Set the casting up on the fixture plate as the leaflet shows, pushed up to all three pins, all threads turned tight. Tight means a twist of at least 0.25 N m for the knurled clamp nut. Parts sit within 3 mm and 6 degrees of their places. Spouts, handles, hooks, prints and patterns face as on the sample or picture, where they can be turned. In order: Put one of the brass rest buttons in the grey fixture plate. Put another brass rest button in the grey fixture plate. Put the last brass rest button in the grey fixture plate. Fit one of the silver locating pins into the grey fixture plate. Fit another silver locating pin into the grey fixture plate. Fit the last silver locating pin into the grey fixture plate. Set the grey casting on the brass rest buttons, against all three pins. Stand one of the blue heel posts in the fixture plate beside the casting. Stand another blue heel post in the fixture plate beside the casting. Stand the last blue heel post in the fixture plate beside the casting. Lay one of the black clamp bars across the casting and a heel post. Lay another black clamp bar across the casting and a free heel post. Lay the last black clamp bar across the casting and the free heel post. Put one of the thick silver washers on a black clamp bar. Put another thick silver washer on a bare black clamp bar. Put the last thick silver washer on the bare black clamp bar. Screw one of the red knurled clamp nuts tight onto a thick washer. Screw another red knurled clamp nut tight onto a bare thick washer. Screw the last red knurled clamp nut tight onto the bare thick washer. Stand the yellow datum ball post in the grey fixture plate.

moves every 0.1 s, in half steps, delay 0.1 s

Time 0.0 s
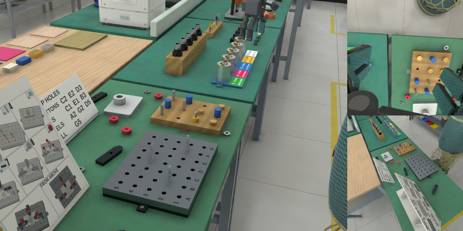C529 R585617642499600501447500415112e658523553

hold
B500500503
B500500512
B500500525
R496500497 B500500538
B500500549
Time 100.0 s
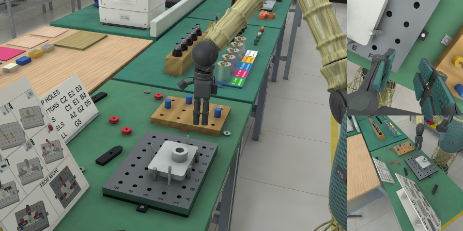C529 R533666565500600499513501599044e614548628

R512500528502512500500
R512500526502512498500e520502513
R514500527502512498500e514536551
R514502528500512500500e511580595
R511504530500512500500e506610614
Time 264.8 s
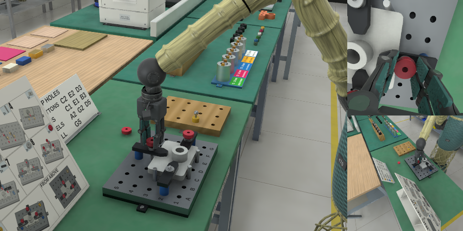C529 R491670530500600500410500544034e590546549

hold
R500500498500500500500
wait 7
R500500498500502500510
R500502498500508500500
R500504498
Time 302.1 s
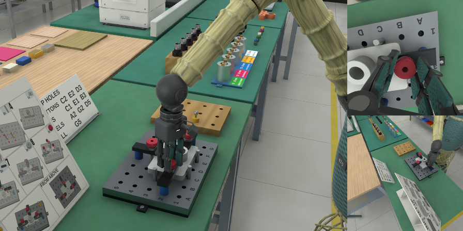C529 R506670500500600499422499438034e588546560

R500504500502606498500
R500504500504606499500e534492414
R500502500504598499500
R500502500502560498500
R500502500502520500500
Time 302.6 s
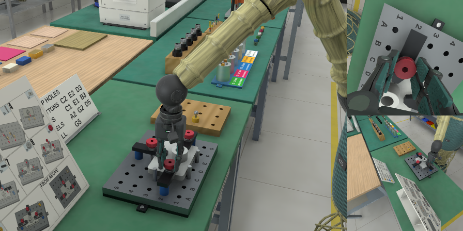C529 R506670500500600500403500525034e597543538

hold
hold
R500500500500500500500
hold
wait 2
R500502500500506500510
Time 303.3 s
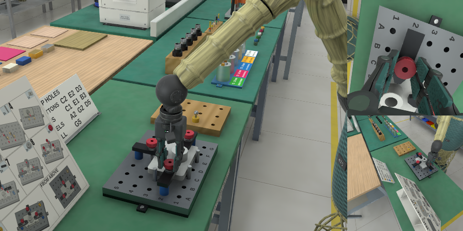C529 R506670500500600500404500529034e598543536

hold
R502502500500466500500
R502502500500420500500
R500500500500398500500e465506578
R500500500500394500500
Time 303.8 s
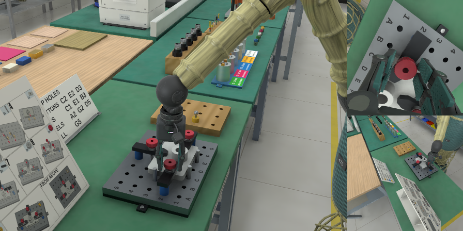C529 R506671500500600500400500494044e596543541

R500498498498396500500
R500500498498396498500e461522581
R500500500500394498500
R500500502500396500500e464528575
R500498498498396500500
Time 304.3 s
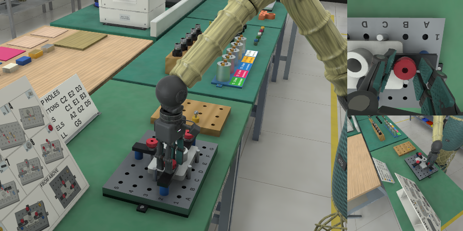C529 R506671500500600501450500413044e586548562

R500500498498396500500
R500502500500396500500e466538563
R500500500500396498500
R500500500498396498500
R500500498498396500500e469544554
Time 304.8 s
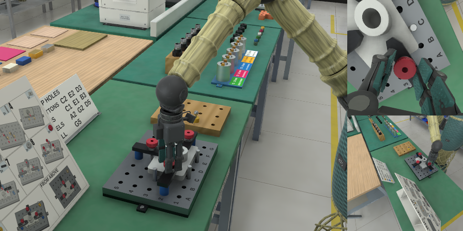C529 R506670500500600500545500411044e577557580

R502500498500396500500
R500500500500396500500e472546546
R500500500498396498500
R500500500498396498500
R500500498500394500500e476546535
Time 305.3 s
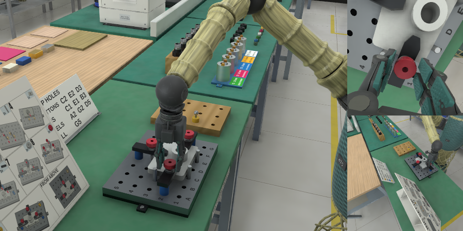C529 R506670501500600500599500488044e569569593

R502500498500396500500
R500500500498394500500
R500500500498396500500e481542527
R500500500500396500500
R500500498500396500500e481542519
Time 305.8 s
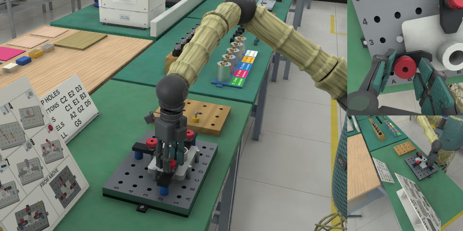C529 R506671501500600500565500576044e563581601

R500500498500394498500
R502502500500402498487e485538516
R500500500500434500500
hold
R500500498500532500500
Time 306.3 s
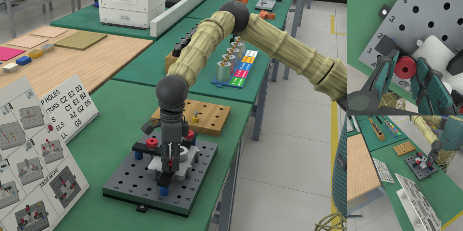C529 R506671501500600501492499600034e560590606

R500500498500580500500e510474489
R500500498500602502500
R500500498500606502500e515462482
R500500498502604500500
R500500498502606500500e518460477
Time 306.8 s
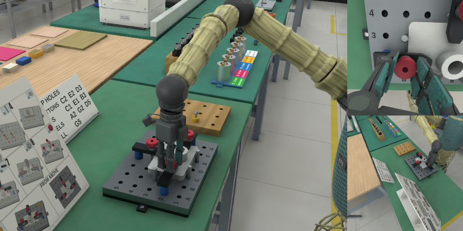C529 R506671501500600500564500577034e562584603

R500500498502604502500
R500500498502604500500e521458471
R500500498502606500500
R500500498502606500500e521456467
R500502498502604500500
